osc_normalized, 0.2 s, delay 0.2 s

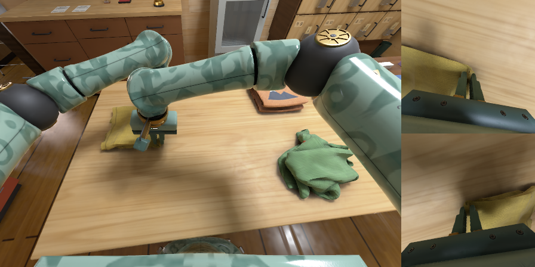R 455 132 19, 6 15 -99, -10 98 15, 9. L 583 138 18, -6 11 -99, 11 -99 -11, 8. Base. Head 0 55. Camera 206 -1 411, 57 0 -82, 0 -100 0

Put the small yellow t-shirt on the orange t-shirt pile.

[0.001, 0.045, 0.138, -0.032, -0.001, -0.001, 0.91, -0.003, 0.041, 0.147, -0.033, 0.004, -0.014, 0.90, 0.000, 0.000, 0.000, 0.000, 0.000]
